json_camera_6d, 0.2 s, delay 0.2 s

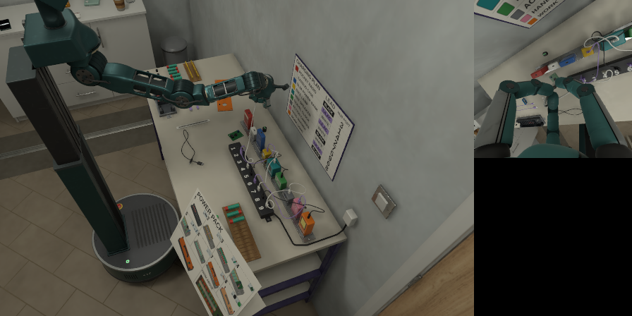R 118 -242 1486, 10 40 91, -60 76 -26, 5, tips 0 -8 137, 11 7 155, -9 5 137. Base. Camera 1298, 1 -64 -77
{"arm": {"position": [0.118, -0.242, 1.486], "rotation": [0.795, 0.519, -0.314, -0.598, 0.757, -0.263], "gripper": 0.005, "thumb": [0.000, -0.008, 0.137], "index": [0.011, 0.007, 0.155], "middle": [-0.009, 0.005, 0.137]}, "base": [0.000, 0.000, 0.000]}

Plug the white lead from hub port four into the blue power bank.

{"arm": {"position": [0.118, -0.242, 1.493], "rotation": [0.756, 0.588, -0.287, -0.651, 0.720, -0.240], "gripper": 0.000, "thumb": [0.000, -0.005, 0.134], "index": [0.007, 0.004, 0.153], "middle": [-0.004, 0.002, 0.133]}, "base": [0.000, 0.000, 0.000]}
